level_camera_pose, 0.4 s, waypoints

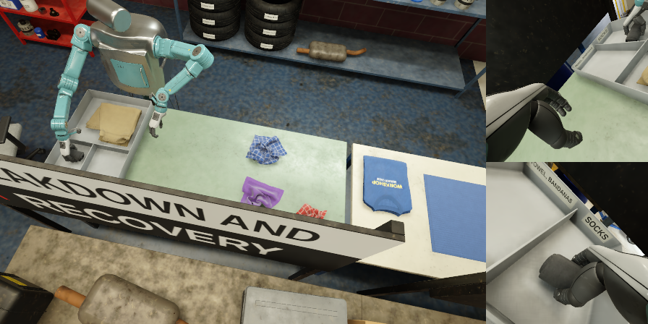R -942 1556 839, 4 98 17, -18 18 -97, 28, tips 15 26 125, 21 69 125, 4 69 125. L -411 1362 899, 0 100 0, 38 0 92, 44, tips 15 -18 124, 21 -76 125, 4 -76 126. Base. Camera 1585, 4 89 46, 100 -5 0
R264889460504598517482518403028t500500500i500500500m500500500 L397840475500600500538500592044t500500500i500500500m500500500 B500500500

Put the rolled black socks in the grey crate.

R264890460503598517482518403031t500498500i500501500m500501500 L397840475499600501539500592044t500499500i500501500m500501500
